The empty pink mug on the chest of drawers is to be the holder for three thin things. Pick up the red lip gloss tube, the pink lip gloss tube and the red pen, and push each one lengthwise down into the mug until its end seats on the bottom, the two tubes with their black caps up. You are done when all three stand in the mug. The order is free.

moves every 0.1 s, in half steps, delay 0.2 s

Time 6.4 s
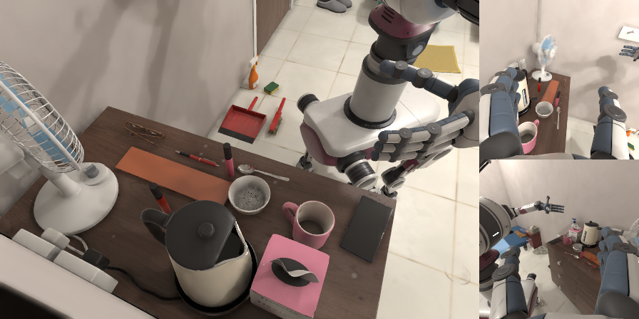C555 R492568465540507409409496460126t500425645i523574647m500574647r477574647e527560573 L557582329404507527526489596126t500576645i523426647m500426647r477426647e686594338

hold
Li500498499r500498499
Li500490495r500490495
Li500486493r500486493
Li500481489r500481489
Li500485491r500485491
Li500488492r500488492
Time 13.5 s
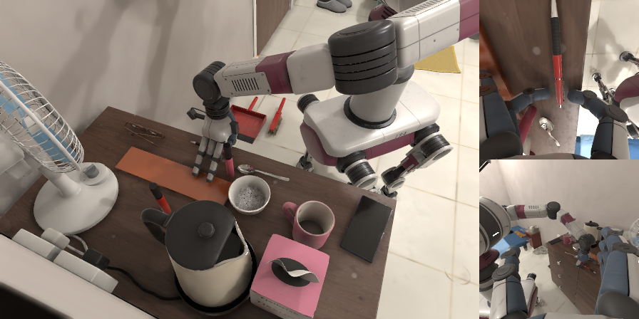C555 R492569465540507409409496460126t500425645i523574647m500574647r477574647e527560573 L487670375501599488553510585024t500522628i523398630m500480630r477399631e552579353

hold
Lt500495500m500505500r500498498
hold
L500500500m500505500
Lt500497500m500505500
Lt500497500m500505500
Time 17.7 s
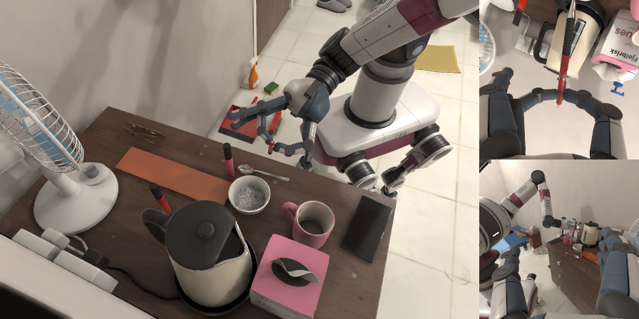C555 R492569465540507409409496460126t500425645i523574647m500574647r477574647e527560573 L516612332433530432575529440005t500515630i523422645m500492630r477414642e588532336

L552516428466532500500e565520464
L535522448472526500500e533520476
L520522470478520499500t500491493m500509496e512522483
L512518485484514498500
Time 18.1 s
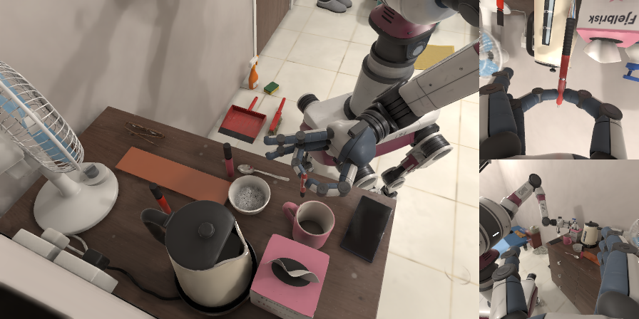C555 R492568465540507409409496460126t500425645i523574647m500574647r477574647e527560573 L528613315417515446556511418005t500515630i523422645m500492630r477414642e606534327

L505510495
hold
hold
hold
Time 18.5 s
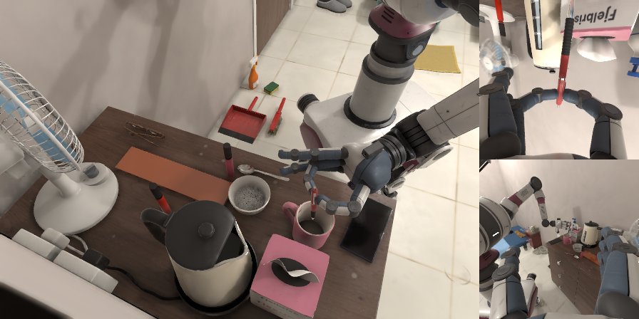C555 R492568465540507409409496460126t500425645i523574647m500574647r477574647e527560573 L531617311412510454547500412005t500514629i523422645m500491630r477414642e608537324

hold
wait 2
L498500500500502502500
hold
L500500500500500500500
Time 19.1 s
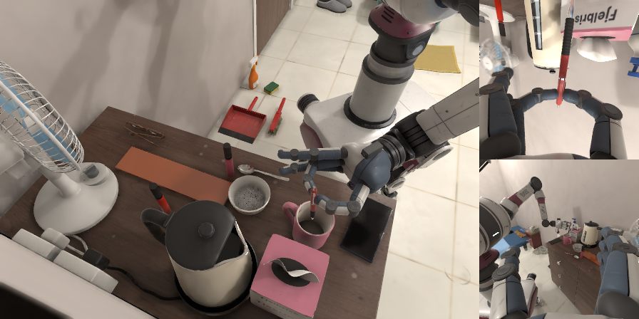C555 R492568465540507409409496460126t500425645i523574647m500574647r477574647e527560573 L531617311412509454547500412005t500514629i523422645m500491630r477414642e607537324

hold
hold
L499504504500506500500
L501514508502512500500t500488491i500499500m500514492
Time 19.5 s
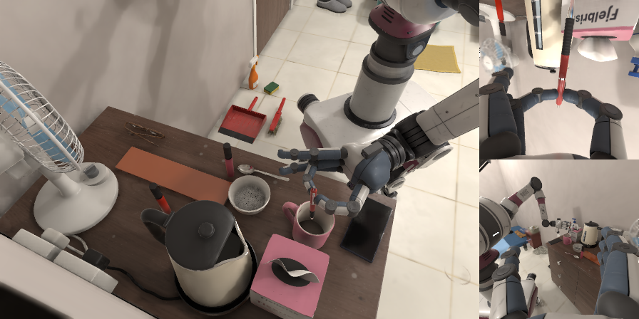C555 R492568465540507409409496460126t500425645i523574647m500574647r477574647e527560573 L531617311412509454546501411005t500514629i523422645m500491630r477414642e607537324

L501534508502514500500t500487490m500516491
L501552506502512500500t500485490i500501500m500518490
L501566504500508500500e485564474
L502574502i500501500e483572476
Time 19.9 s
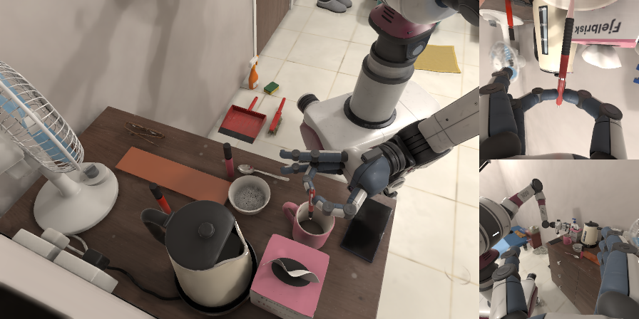C555 R492568465540507409409496460126t500425645i523574647m500574647r477574647e527560573 L531622313408509461539501408005t500514629i523421645m500492630r477413642e607540323

L502568500t500487492m500518488e485568480
L500558500
L500542500
L500528500
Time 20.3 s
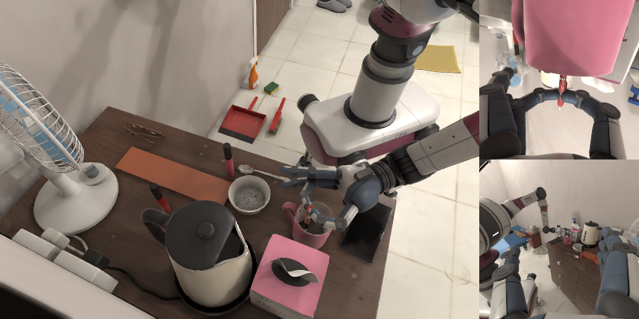C555 R492569465540507409409496460126t500425645i523574647m500574647r477574647e527560573 L531636313408509463537501407000t500511628i523423645m500494630r477413642e604554318

L500518500
L500512500
L500508500
L502506500
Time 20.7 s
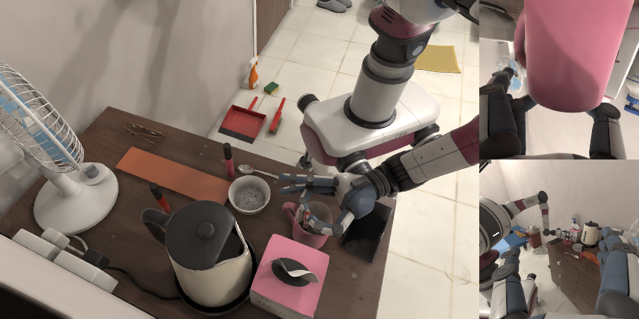C555 R492568465540507409409496460126t500425645i523574647m500574647r477574647e527560573 L531642313408509463537501407000t500511628i523423645m500494630r477413642e601560317

L502508500
hold
L500506500
hold
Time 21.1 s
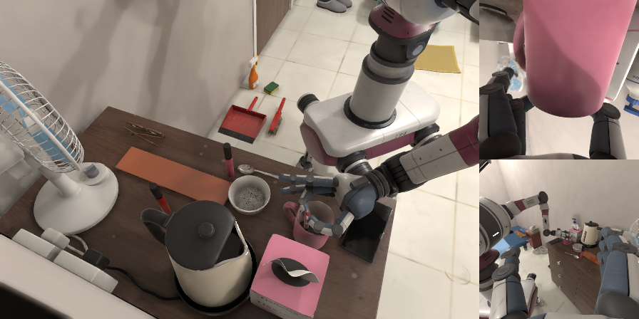C555 R492568466540507409409496460126t500425645i523574647m500574647r477574647e527560573 L531642313408509463537501407000t500511628i523423645m500494630r477413642e601561317

hold
Lt500491495m500515491r500499499
L502502500t500497498m500505497r500499500
Lt500501500m500499500
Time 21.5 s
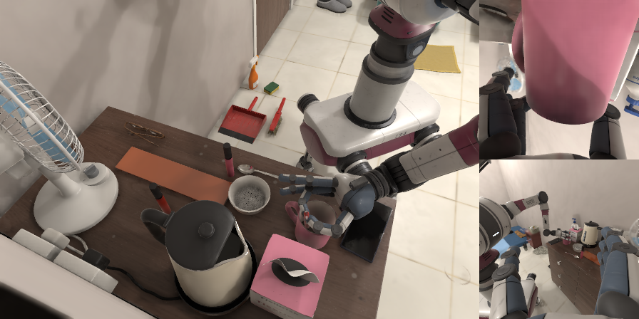C555 R492569465540507409409496460126t500425645i523574647m500574647r477574647e527560573 L531642313408509463537501407000t500511628i523423645m500494630r477413642e601561317

Lt500502500m500498500r500499499
Lt500503499m500497500
Lt500504500m500496500
Lt500508501i500489494m500491500r500492495
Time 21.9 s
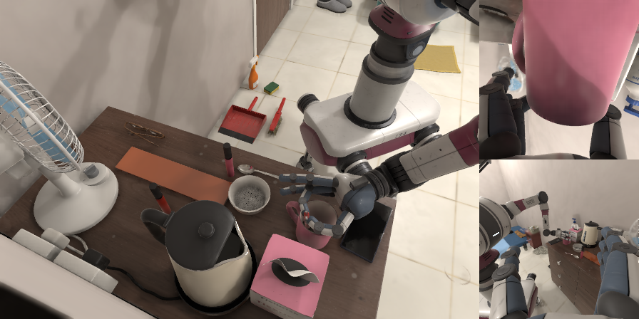C555 R492568465540507409409496460126t500425645i523574647m500574647r477574647e527560573 L531643313408509463537501407004t500513629i523423645m500492630r477414642e601561317

Lt500507500i500483491r500488492
Lt500502500
Li500486491m500498501
Li500490492r500496497
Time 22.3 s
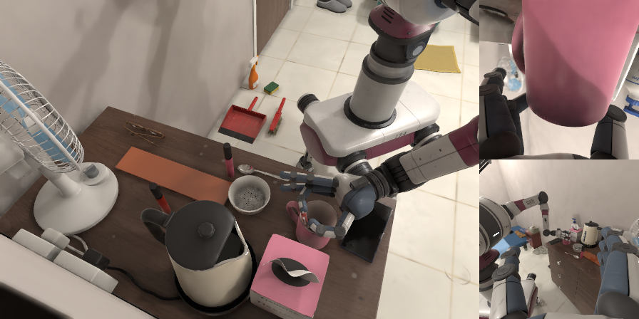C555 R492568465540507409409496460126t500425645i523574647m500574647r477574647e527560573 L531643313408509463537501407018t500520629i523410639m500484630r477405636e601561317

L500482500t500508501i500493494m500491500r500496497
L500456500502498502500t500512501m500488500r500496496
L496430501509494507500i500498498r500496496e534448504
L494416501520488517500
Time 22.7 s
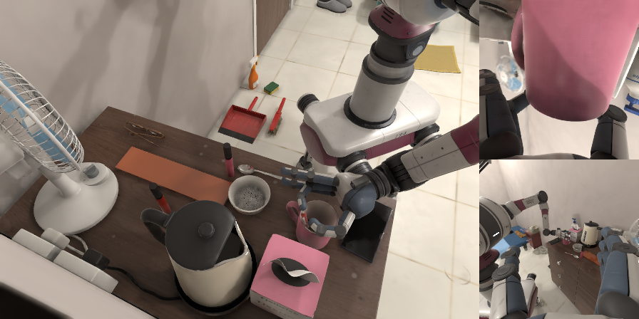C555 R492568465540507409409496460126t500425645i523574647m500574647r477574647e527560573 L531640313408509463537502407025t500522629i523401633m500479631r477401633e601560317

L489418505531482524500r500496496
L483428506537478529500i500497498
L475442509536478531500t500500499
L468454510536478531500i500496496
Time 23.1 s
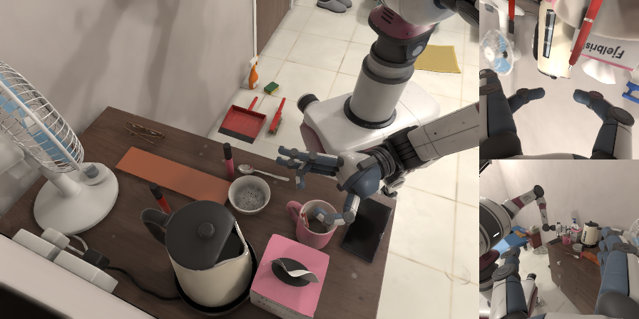C555 R492568465540507409409496460126t500425645i523574647m500574647r477574647e527561573 L530623314411504455545522413042t500531629i523402634m500471631r477402633e609550318

L464464511538478531500i500497497
L460472513538478531500r500496496
L456478514536478531500
L452486516536478531500e445530507
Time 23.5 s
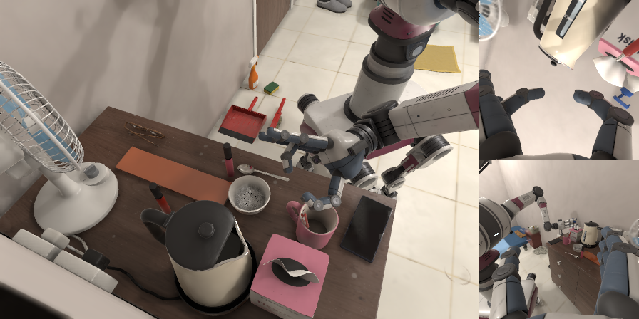C555 R492568465540507409409496460126t500425645i523574647m500574647r477574647e527561573 L523614315419499441549555432042t500531629i523399630m500471631r477402633e610553317

L447490517536478531500
L447494517536478531500r500496496
L443498519536478531500
L441500516538478531500
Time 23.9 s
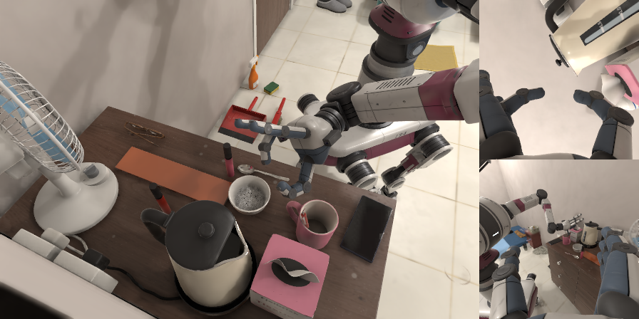C555 R492568465540507409409495460126t500425645i523574647m500574647r477574647e527560573 L513611318431500428543580459042t500531628i523398629m500471631r477403634e599559318

L443498517538478531500
L445498517536478531500r500496497
L445498517537478529500
L445498517539480529500
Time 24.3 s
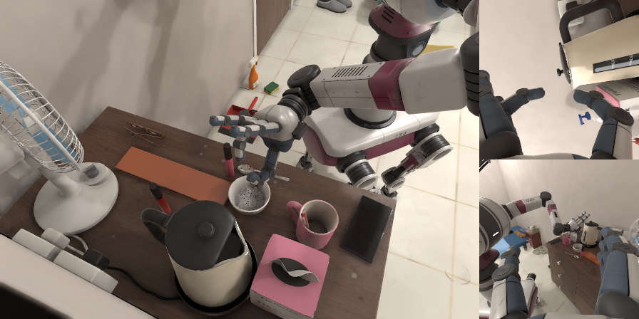C555 R492568465540507409409496460126t500425645i523574647m500574647r477574647e527560573 L501611321443507418526596489042t500531628i523398629m500471631r477403634e585563323

L445496517538480531500r500496496e458526525
L448498515536478531500
L446500515536478531500r500496497
L446498515536478531500r500497498
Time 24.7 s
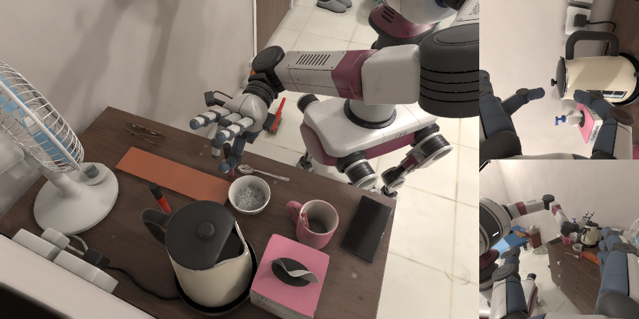C555 R492568465540507409409496460126t500425645i523574647m500574647r477574647e527560573 L490610325454519413504598519042t500531628i523398629m500471631r477400632e575568329

L448496515536480531500r500497497
L448498515538480531500
L450500516539480529500r500498498
L450500514537478529500
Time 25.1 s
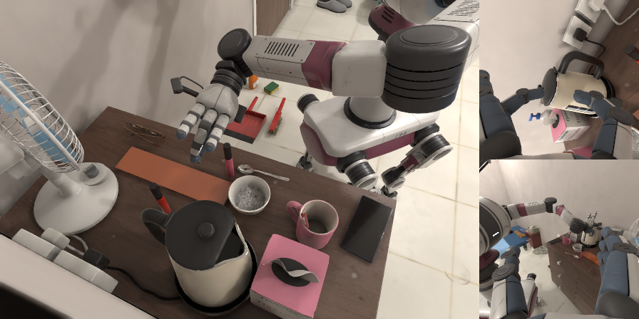C555 R492568465540507409409496460126t500425645i523574647m500574647r477574647e527560573 L478610328462533413477587543042t500531628i523398629m500471631r477399631e566572335

L452504514536478531500
L452510512536478531500e474524531
L454516512538480531500
L456524510536480531500
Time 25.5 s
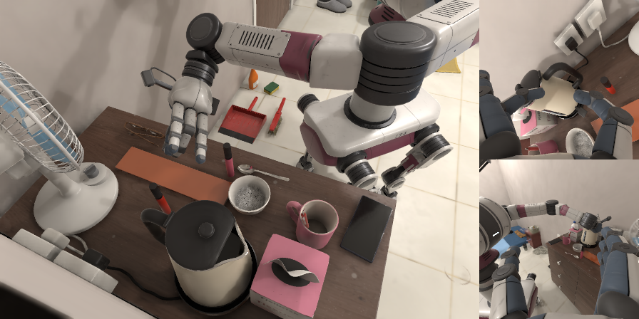C555 R492568465540507409409496460126t500425645i523574647m500574647r477574647e527560573 L468611331467548419451565558042t500531628i523398629m500471631r477399631e559575343

L462534509536478531500
L466546510536478531500
L471562506536480531500
L477576505536480531500
